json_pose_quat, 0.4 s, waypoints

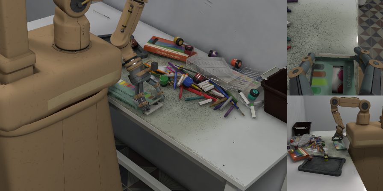R 249 -187 36, 6 -69 -72, -98 -16 7, 82, tips 0 -50 123, 10 45 123, -10 47 123. Camera -693 -988 876, 62 56 -55, 70 -71 8
{"arm": {"position": [0.249, -0.187, 0.036], "rotation": [0.269, 0.714, -0.591, 0.262], "gripper": 0.082, "thumb": [0.000, -0.050, 0.123], "index": [0.010, 0.045, 0.123], "middle": [-0.010, 0.047, 0.123]}}

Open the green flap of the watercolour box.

{"arm": {"position": [0.249, -0.186, 0.041], "rotation": [0.245, 0.726, -0.596, 0.241], "gripper": 0.089, "thumb": [0.000, -0.053, 0.123], "index": [0.010, 0.049, 0.123], "middle": [-0.010, 0.051, 0.123]}}
